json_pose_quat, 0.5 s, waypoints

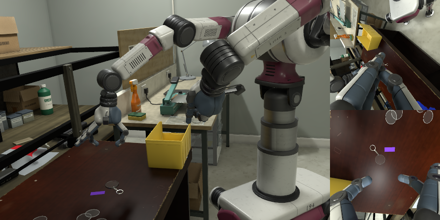R 706 -171 883, 13 -4 -99, 94 -33 14, 56, tips 0 -38 134, 23 101 131, 0 36 136, -23 100 132. L 541 169 1031, -17 -65 -74, 20 72 -67, 0, tips 0 -25 136, 23 -9 156, 0 -33 156, -23 -9 156. Camera 989 828 1292, -45 -85 -28, -88 48 -6
{"right": {"position": [0.706, -0.171, 0.883], "rotation": [0.056, 0.813, 0.578, 0.042], "gripper": 0.056, "thumb": [0.000, -0.038, 0.134], "index": [0.023, 0.101, 0.131], "middle": [0.000, 0.036, 0.136], "ring": [-0.023, 0.100, 0.132]}, "left": {"position": [0.541, 0.169, 1.031], "rotation": [0.045, -0.123, -0.926, 0.354], "gripper": 0.000, "thumb": [0.000, -0.025, 0.136], "index": [0.023, -0.009, 0.156], "middle": [0.000, -0.033, 0.156], "ring": [-0.023, -0.009, 0.156]}}

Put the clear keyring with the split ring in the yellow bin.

{"right": {"position": [0.706, -0.172, 0.857], "rotation": [0.055, 0.813, 0.578, 0.039], "index": [0.023, 0.104, 0.128], "ring": [-0.023, 0.104, 0.128]}, "left": {"position": [0.541, 0.169, 1.005], "rotation": [0.050, -0.121, -0.926, 0.353], "thumb": [0.000, -0.031, 0.131], "middle": [0.000, -0.019, 0.155]}}
